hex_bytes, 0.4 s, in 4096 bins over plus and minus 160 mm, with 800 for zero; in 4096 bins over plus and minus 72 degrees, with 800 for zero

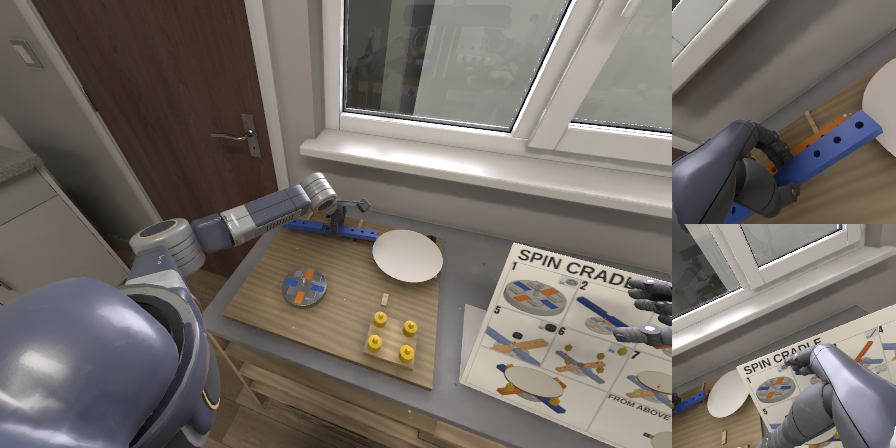R 376 305 172, -57 60 56, 77 14 63, 96, tips 15 -12 123, 21 106 124, 4 106 125, -13 107 122, -28 104 102. L 3 553 585, 0 100 1, -25 1 -97, 24, tips 15 -27 124, 23 -66 125, 6 -66 125, -10 -43 56, -22 -41 51. Base. Head 29 43. Camera 644, 0 68 73, 100 0 0

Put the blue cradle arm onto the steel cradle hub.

8008008008008008000008008008008008008008008008008008008008008008007AFC7E797800800800E6B800800800800800800800800800800800800800800800800800800800800
